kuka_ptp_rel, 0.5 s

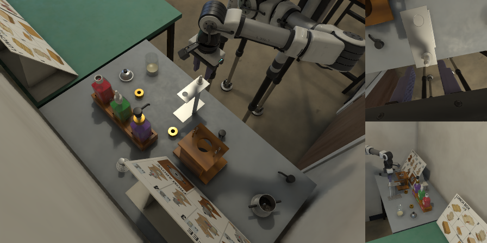R joints -77 103 71 135 67 94 120, 552 36 216, 0 1 -100, -1 -100 -1, 40. Torso joints 629. Base. Camera 1008 329 899, -36 -27 -89, -69 72 6

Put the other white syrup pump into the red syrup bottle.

PTP_REL {A1 0.09, A2 -2.49, A3 5.99, A4 2.71, A5 5.98, A6 -2.89, A7 -1.23}
